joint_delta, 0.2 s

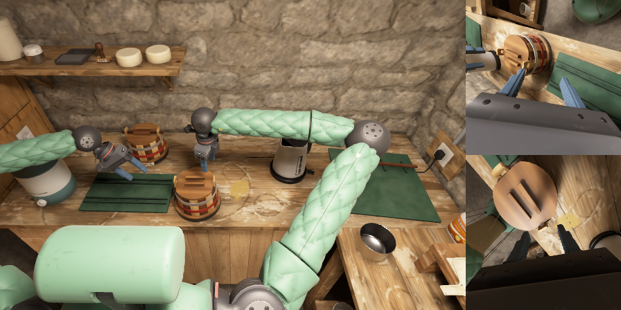R joints 119 44 -104 122 -69 85 9, 611 -118 1144, 0 0 -100, 91 -41 0, 55. L joints 124 61 -113 129 126 -56 55, 573 152 1146, -3 -57 -82, 5 82 -57, 70. Torso joints 643. Base. Camera -91 -176 1873, 71 -4 -70, -5 -100 0

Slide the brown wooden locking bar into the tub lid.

R517564476495495519557500 L499500500499501499499500 B500500500
